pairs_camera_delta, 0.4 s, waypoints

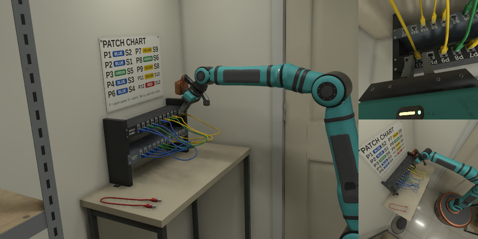R 14 -38 1760, -49 72 50, -52 22 -83, 21. Camera 599, -6 -97 -23

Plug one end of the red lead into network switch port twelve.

position x=+6 y=-7 z=-6 rotation rx=-0.1 ry=+0.2 rz=-0.3 grip=+2
